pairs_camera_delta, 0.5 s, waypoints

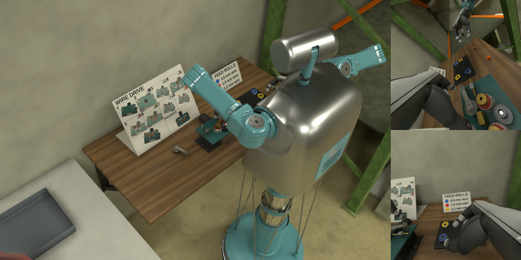R 386 -194 1963, -69 66 29, -38 -68 63, 19, tips 15 23 124, 15 70 126, 7 43 74. L 125 -101 1900, 0 68 74, -51 63 -58, 61, tips 16 7 124, 15 -95 127, 6 -43 75. Base. Camera 1461, 0 -68 -73

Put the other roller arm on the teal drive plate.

R: position x=+0 y=+0 z=+0 thumb thumb_x=-1 thumb_y=+0 thumb_z=+0 index index_x=+0 index_y=+1 index_z=-1 middle middle_x=+0 middle_y=+0 middle_z=+0 | L: position x=-78 y=+48 z=-47 rotation rx=-0.3 ry=-22.8 rz=-24.4 grip=-8 thumb thumb_x=+0 thumb_y=-10 thumb_z=+2 index index_x=+0 index_y=+1 index_z=+1 middle middle_x=+0 middle_y=+0 middle_z=-4 | base forward=+0 left=+0 turn_left=+0.0
